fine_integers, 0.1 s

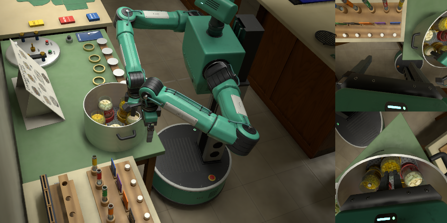R 458 181 160, 0 0 -100, 33 94 0, 13. L 455 444 344, 0 0 -100, -1 -100 0, 110. Base. Camera 698 1337 1392, -24 -66 -71, -97 22 12
45797,18051,16007,5271,30950,-26,1316,45451,44443,34412,-31404,158,-10,11000,0,0,0

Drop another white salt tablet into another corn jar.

45762,18041,15610,5272,30949,-30,1118,45458,44457,34406,-31399,158,-13,11000,0,1,2
